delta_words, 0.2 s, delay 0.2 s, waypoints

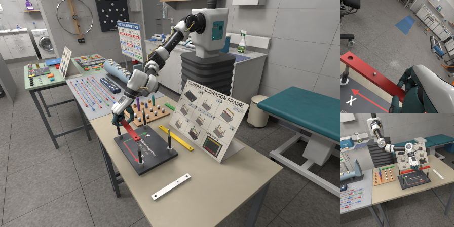R -230 483 712, 0 100 1, -82 1 -58, 10, tips 17 29 107, 18 63 108, 6 44 64, -10 41 58, -20 38 54. Base. Camera 1466, -2 52 86, 100 4 0

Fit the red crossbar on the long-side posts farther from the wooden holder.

R down 9 tipaway 0 close 10t501512494i502488494m500500500r500500499l501500501 B500500500
